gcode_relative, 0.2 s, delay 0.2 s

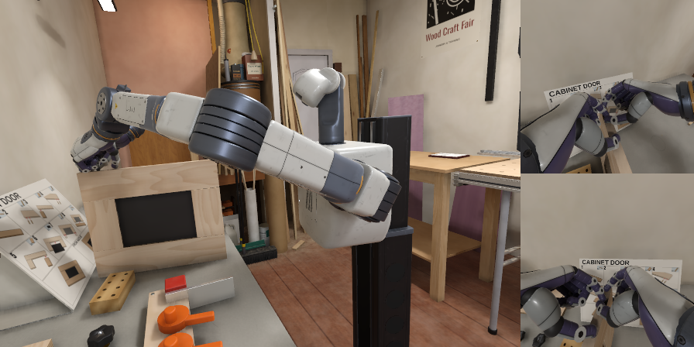R 691 -38 307, 6 65 -76, 100 -1 7, 9, tips 23 34 121, 20 72 124, 6 44 72, -10 41 64, -21 40 58. L 661 -27 312, 3 -65 -76, -100 0 -4, 23, tips 19 -23 124, 16 -77 125, 6 -44 74, -10 -41 66, -22 -39 60. Base. Camera 359 720 386, -15 -97 -18, -98 16 -8

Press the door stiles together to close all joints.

T1 G91 G1 X-2.4 Y-1.0 Z16.6 A0.0 B0.0 C0.0 S24.2
T1 M100 (index) 0.7 -0.2 0.9
T1 M100 (ring) 0.0 0.3 0.9
T2 G91 G1 X-2.8 Y0.7 Z16.0 A0.0 B0.0 C0.0 S57.9
T2 M100 (thumb) -1.2 2.5 -0.6
